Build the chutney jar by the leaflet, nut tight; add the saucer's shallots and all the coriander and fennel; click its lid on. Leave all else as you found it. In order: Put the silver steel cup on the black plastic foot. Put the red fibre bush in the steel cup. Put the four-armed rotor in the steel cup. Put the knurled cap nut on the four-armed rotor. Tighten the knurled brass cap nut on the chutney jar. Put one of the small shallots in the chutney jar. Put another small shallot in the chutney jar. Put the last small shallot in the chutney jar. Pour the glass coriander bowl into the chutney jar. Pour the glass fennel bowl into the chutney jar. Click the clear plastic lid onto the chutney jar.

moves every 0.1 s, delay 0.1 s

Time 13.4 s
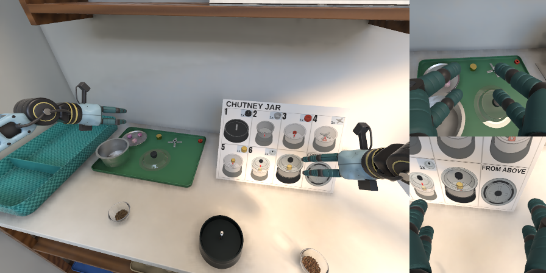C538 R591594334503577564600500496112t519434631i519566631m481566631r481434631e626581237 L428585385542551575590483460037t519527631i519473631m481473631r481527631e384562270 E512538

hold
hold
hold
L499511501496493505500
L497523503491485510500
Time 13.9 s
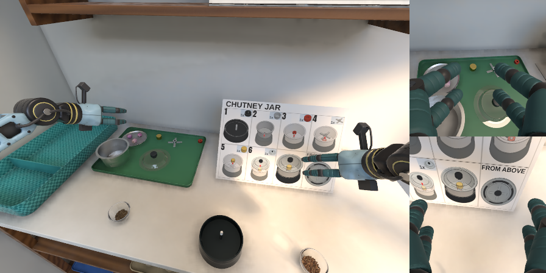C538 R591594334503577564600500496112t519434631i519566631m481566631r481434631e625581237 L427585385542551575590483460037t519527631i519473631m481473631r481527631e384562270 E512538

L497536506485476514500
L496542508481469517500
L496547509477465518500
L495548509475464517500
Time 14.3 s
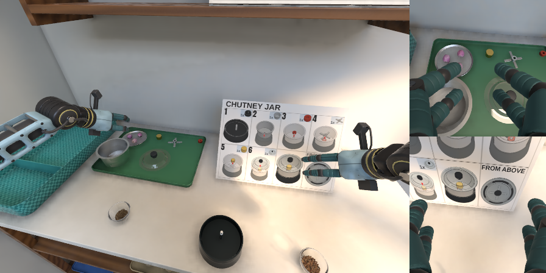C538 R591594334503577564600500496112t519434631i519566631m481566631r481434631e625581238 L426599387513570570599494488037t519527631i519473631m481473631r481527631e389569278 E512538

L496546508476467515500
L496542507478472512500
L498530504484481508500
hold
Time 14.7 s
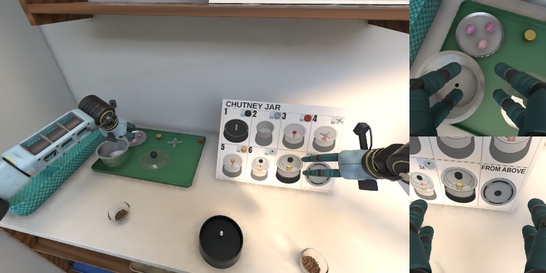C538 R591594334503577564600500496112t519434631i519566631m481566631r481434631e625581237 L423613390484585551598508519037t519527631i519473631m481473631r481527631e401576292 E512538

hold
hold
hold
hold
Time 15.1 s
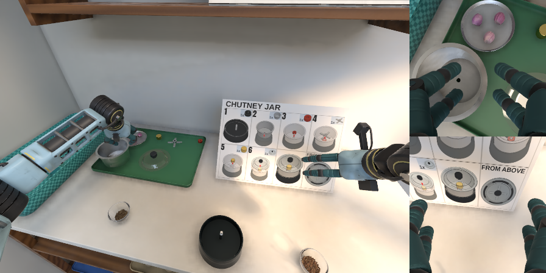C538 R591594334503577564600500496112t519434631i519566631m481566631r481434631e625581237 L423614390480586547597510522037t519527631i519473631m481473631r481527631e404576294 E512538

hold
hold
hold
L499499499
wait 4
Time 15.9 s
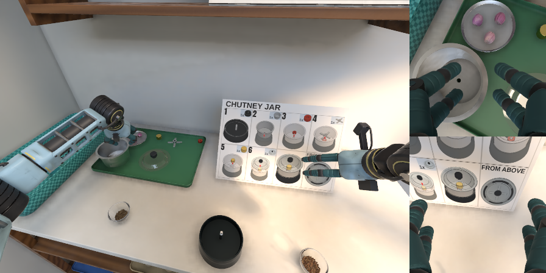C538 R591594334502577564600500496112t519434631i519566631m481566631r481434631e625581237 L423614390480586547597510522037t519527631i519473631m481473631r481527631e404576294 E512538

L500511499t500497499i500503499m500503499r500497499
L500522498t500491498i500513497m500513497r500488497
L500533498t500497499i500504499m500504499r500496499
L499536498501500500500t500491498i500513497m500513497r500487497
L499534498t500502501i500497501m500497501r500502501
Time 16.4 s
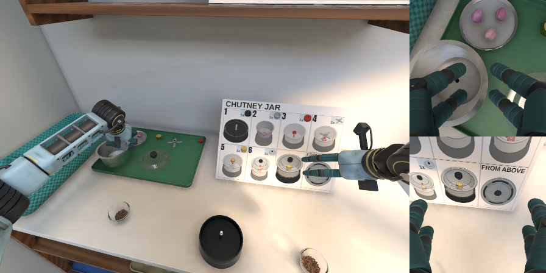C538 R591594334502577564600500496112t519434631i519566631m481566631r481434631e625581237 L423619390480586547597511522024t519521630i519480630m481480630r481521630e404578293 E512538

L500527499r500503502
L500518499r500506502
Li500496501m500496501
hold
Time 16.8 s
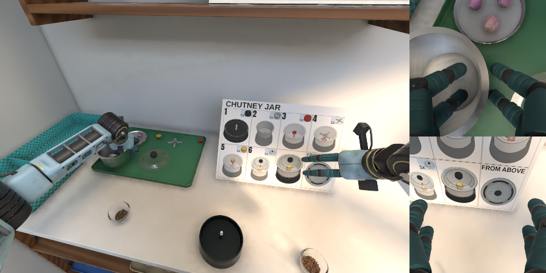C538 R591594334502577564600500496112t519434631i519566631m481566631r481434631e625581237 L423629390480586547597510522027t519522631i519479630m481479630r481522631e404581292 E512538

hold
hold
Lt500495500i500504500m500504500r500495500
hold
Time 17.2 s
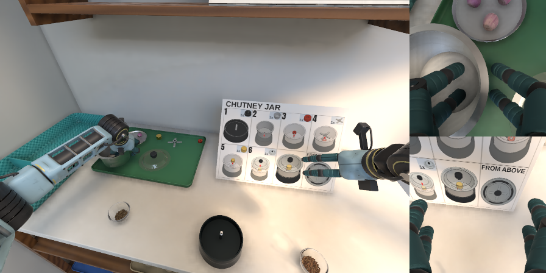C538 R591594334502577564600500496112t519434631i519566631m481566631r481434631e625581237 L423630390480586548597510522029t519523631i519477631m481477631r481523631e404581292 E512538

Li500504500m500504500
Lt500495500i500504500m500504500r500495500
Lt500495500i500504500m500504500r500496500
Li500504500m500504500r500496500
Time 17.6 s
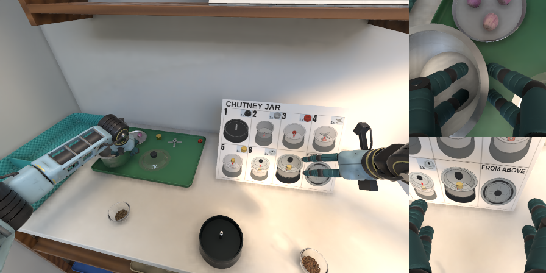C538 R591594334502577564600500496112t519434631i519566631m481566631r481434631e625581237 L423630390480586548597510522018t519516631i519482631m481482631r481517631e404581292 E512538

Lt500495500i500504500m500504500r500496500
Lt500495500i500504500m500504500r500496500
Lt500495500i500504500m500504500r500496500
Lt500495500i500504500m500504500r500496500
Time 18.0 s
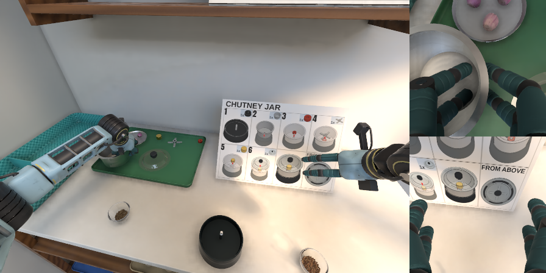C538 R591594334502577564600500496112t519434631i519566631m481566631r481434631e625581237 L423630390480586548597510522006t519510631i519487631m481487631r481512631e404581292 E512538

Lt500501500i500504500m500504500r500496500
Lt500502500i500504500m500504500r500496500
Li500499500m500499500r500495500
hold
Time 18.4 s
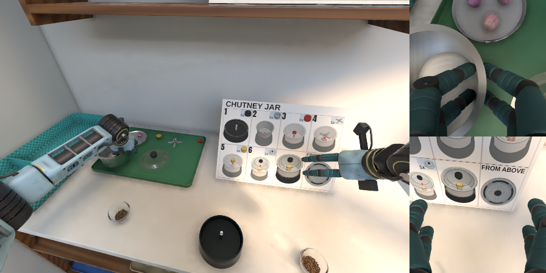C538 R591594334502577564600500496112t519434631i519566631m481566631r481434631e625581237 L423630390480586548597510522003t519510631i519490631m481490631r481508631e404581292 E512538

Lt500495498i500507497m500507497r500494497
Lt500486493i500520490m500520490r500482489
Lt500479489i500530482m500531482r500472481
Lt500481489i500529481m500531480r500471479
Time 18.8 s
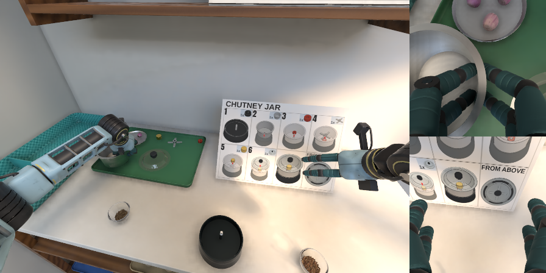C538 R591594334502577564600500496112t519434631i519566631m481566631r481434631e625581237 L423630390480586548597510522000t519507629i519493629m481492630r481505630e404581292 E512538

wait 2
L503485496500502500500
L508472491500504500500
L520458479500509500500
L533453466500514501500
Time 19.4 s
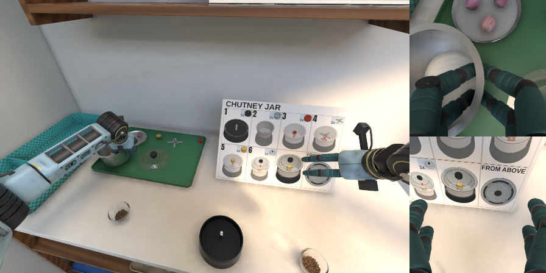C538 R591594334503577564600500496112t519434631i519566631m481566631r481434631e625581237 L425624388482586548598510519000t519506629i519494629m481492630r481505630e402579291 E512538

L545453455500518501500
L552457448500520501500
L556464444500521500500
L558470441500521500500
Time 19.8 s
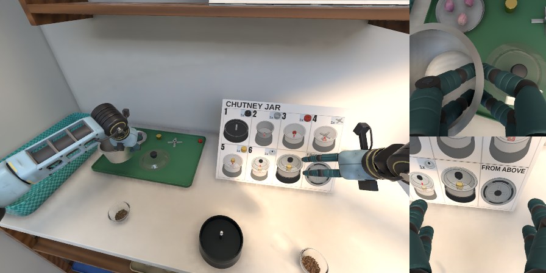C538 R591594334502577564600500496112t519434631i519566631m481566631r481434631e625581237 L437612376489585552599511503000t519506629i519494629m481492630r481505629e398576288 E512538

L559478440500521500500
L558484441500520500500
L550492449499516500500
L540498460499511500500
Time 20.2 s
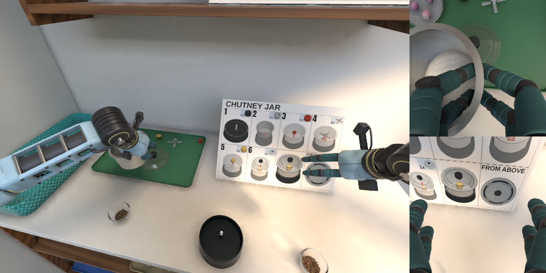C538 R591594334502577564600500496112t519434631i519566631m481566631r481434631e625581237 L457605357502585553597511480000t519506629i519494629m481492630r481505629e394573285 E512538

L525501474499507500500
L513502486
hold
Lm500531479r500472481
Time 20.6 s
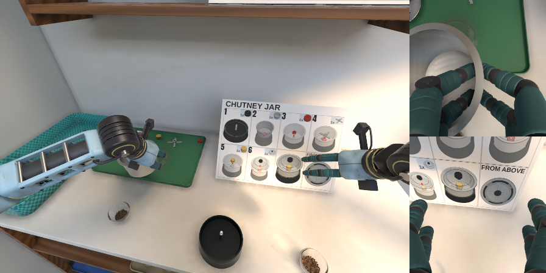C538 R591594334502577564600500496112t519434631i519566631m481566631r481434631e625581237 L463605351505585553596511474000t519506629i519494629m481492630r481505629e395574286 E512538

hold
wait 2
B498503495
B495508485
B492515474
